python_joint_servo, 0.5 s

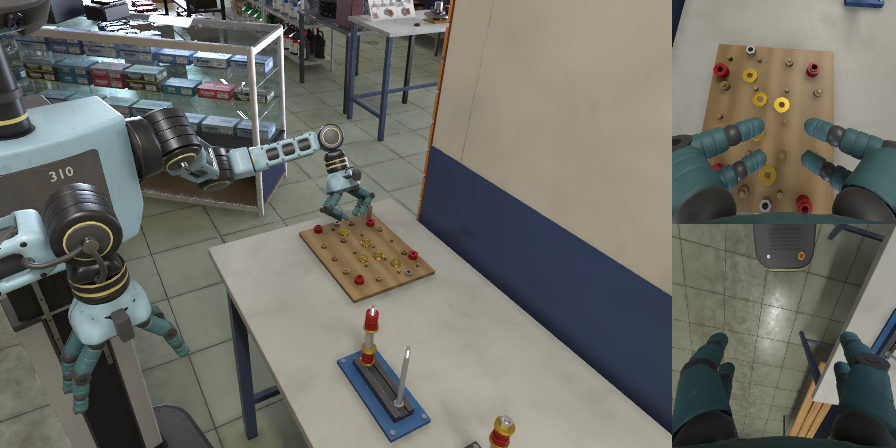R joints 99 20 -83 99 100 -98 -10, 412 -8 292, 0 0 -100, 0 100 0, 112, tips 19 -66 131, 19 66 131, -19 66 131, -19 -66 131. L joints -41 28 79 90 79 -91 21, 161 647 104, 54 -9 -83, -17 -99 0, 33, tips 19 25 109, 19 -25 109, -19 -25 110, -19 25 109. Torso joints 788. Base. Camera 883 -94 802, -60 57 -57, 67 74 3
right.servo_j([1.736, 0.341, -1.452, 1.723, 1.754, -1.717, -0.166])
right.gripper.move(0.112)
right.move_thumb(0.019, -0.066, 0.131)
right.move_index(0.019, 0.066, 0.131)
right.move_middle(-0.019, 0.066, 0.131)
right.move_ring(-0.019, -0.066, 0.131)
left.servo_j([-0.723, 0.486, 1.384, 1.568, 1.379, -1.595, 0.371])
left.gripper.move(0.033)
left.move_thumb(0.019, 0.025, 0.109)
left.move_index(0.019, -0.025, 0.109)
left.move_middle(-0.019, -0.025, 0.110)
left.move_ring(-0.019, 0.025, 0.109)
torso.move(0.788)
base.move(0.000, 0.000, 0.000)

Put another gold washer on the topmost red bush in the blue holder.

right.servo_j([1.736, 0.342, -1.452, 1.723, 1.754, -1.717, -0.167])
left.servo_j([-0.712, 0.564, 1.353, 1.227, 1.369, -1.555, 0.059])
left.move_middle(-0.019, -0.024, 0.109)
left.move_ring(-0.019, 0.024, 0.109)
